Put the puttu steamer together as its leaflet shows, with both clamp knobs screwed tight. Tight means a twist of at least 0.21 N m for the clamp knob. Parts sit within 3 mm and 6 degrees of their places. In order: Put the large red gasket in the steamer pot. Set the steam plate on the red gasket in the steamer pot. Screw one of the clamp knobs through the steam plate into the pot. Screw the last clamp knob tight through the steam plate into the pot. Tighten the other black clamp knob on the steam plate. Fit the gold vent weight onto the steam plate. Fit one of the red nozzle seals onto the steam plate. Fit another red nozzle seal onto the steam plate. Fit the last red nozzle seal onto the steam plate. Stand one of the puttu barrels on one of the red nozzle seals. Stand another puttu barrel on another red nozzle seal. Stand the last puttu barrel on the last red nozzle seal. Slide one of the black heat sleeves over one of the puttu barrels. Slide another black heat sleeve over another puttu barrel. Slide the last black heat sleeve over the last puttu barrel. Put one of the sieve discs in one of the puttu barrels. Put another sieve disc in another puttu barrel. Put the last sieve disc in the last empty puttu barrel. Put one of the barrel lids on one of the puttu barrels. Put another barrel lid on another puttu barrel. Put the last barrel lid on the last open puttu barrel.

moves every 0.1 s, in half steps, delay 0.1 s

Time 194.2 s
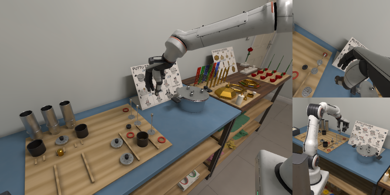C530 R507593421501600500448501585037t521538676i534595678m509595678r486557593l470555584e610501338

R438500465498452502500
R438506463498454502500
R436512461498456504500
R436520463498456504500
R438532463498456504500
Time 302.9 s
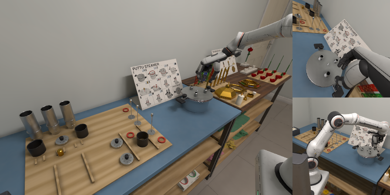C530 R602599477500600500406500534036t521538676i534595678m509596678r486557594l470556584e636509368

R544514525498468500500
R544524525500468498500
R534532520500474498500
R518536510498484500500
R506528502498492500500
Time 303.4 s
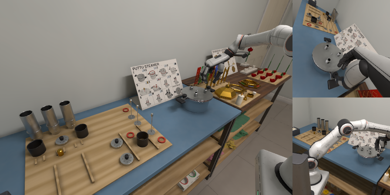C530 R613605483500600500400500506036t521538676i534595678m509596678r486557594l470556584e641523383

R502512498
hold
hold
R500502498
R502514498
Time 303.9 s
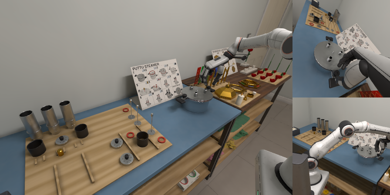C530 R613608484500600499400500504036t521538676i534595678m509596678r486557594l470556584e641526386

R504528496
R504528496
R502520496t500502500i500497500m500496499
R500510496t500504500i500495500m500494499
Rt500504500i500495500m500494500
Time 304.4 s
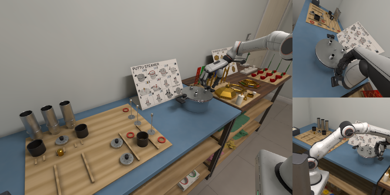C530 R614614483500600499400500504034t521539676i534593678m509594678r486557594l470556584e641527387

Rt500504500i500495500m500496500
Rt500504500i500495500m500496500
Ri500495500m500495500
Rt500504500i500499500m500499500
Rt500504500m500501500
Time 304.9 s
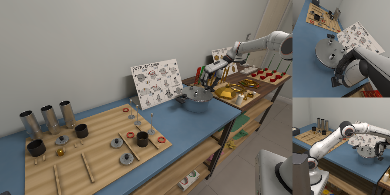C530 R613614483500600499400500504022t521544677i534587678m509587678r486557594l470556584e641526387

Rt501512497i499493498m500494497r500500498l500500499
Rt502524491i497485495m499486494r500500496l500500496
R500498498500504500500t504534486i496480492m499480491r500500496
R500498498500520500500i496481493m499482492r500500496l501501496
R502496498502542500500t504534487r500500496l501501496
R502496496502560498500r500500496
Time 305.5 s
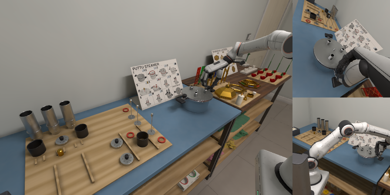C530 R613614483500600499401500515017t521547676i533585678m509586677r486557589l470557580e641525385

R502498496502572498500r500501496l500501497
R502498496502576500500r499501496l500501497
R504498496502574500500
R502498496504566498500r499501496l500501497
R502498496504560498500
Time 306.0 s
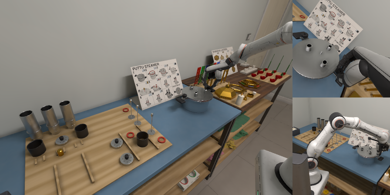C530 R613614483499600498432501573017t521547676i533585678m509586677r486557583l470558575e639511369

R502498496502552498500
R502498496502542498500r500502498l500501499
R500498498502524498500
hold
Rt505531488i498484495m498483493r500502499
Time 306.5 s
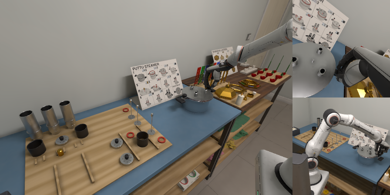C530 R614614483499600500463500593017t520547676i533584677m509586677r486560580l469560572e636505361

Rt505532488
Rt504526491i498487496m499486495
Rt501509497i498496498m501495498r500499500
Rt500499500i499501500m501501500
Rt500499500i499502500m501501500
Rt500499500i500502500m500502500
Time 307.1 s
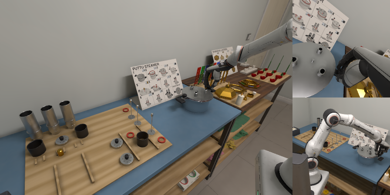C530 R614614483500600500463500593020t520545676i534585678m509588678r486560579l469560572e636505360

Rt500499500i500502500m500502500
Rt500495500i500506500m500506500r500499502l500499502
Rt501493500i500509500m500507500r500496504l500500504
Ri500507500m500505500r500498508l500498505
Rt501497500i500503500r500499506l501497508
Rt501500500r500500504
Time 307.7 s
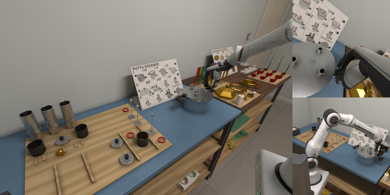C530 R614614483500600500463500593036t521538676i533595678m510595678r486557584l468559576e636505360

Rr500500503l501500504
Rr500500503l501500502
Rr500500503l501500502
Rr500500503
Rr500500503l500499501
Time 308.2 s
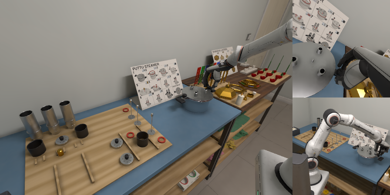C530 R614614483500600500463500593036t521538676i533595678m510595678r486557591l470556583e636505361

Rl500499501
hold
R498498496
hold
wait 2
R504498496500480500500
